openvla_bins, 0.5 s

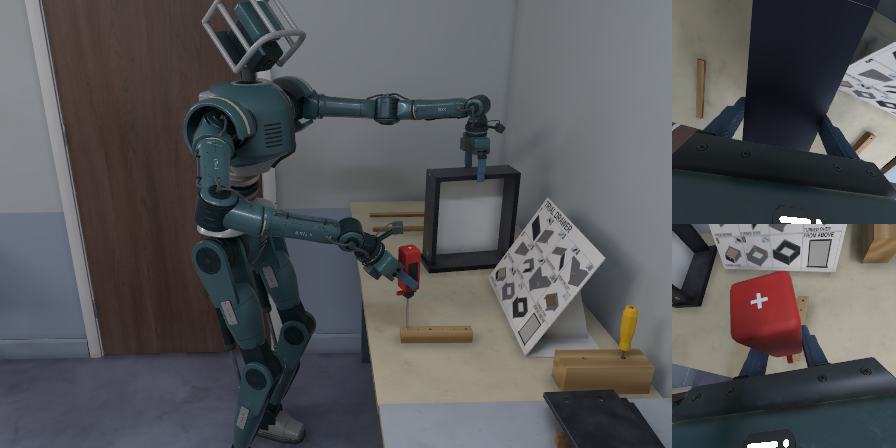R 173 134 1450, 68 53 50, 36 36 -86, 42. L 429 -157 1850, 3 93 36, 15 35 -92, 95. Base. Camera 829, -1 -93 -36

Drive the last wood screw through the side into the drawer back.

127 111 122 128 128 128 74 128 128 128 128 128 128 196 128 128 128
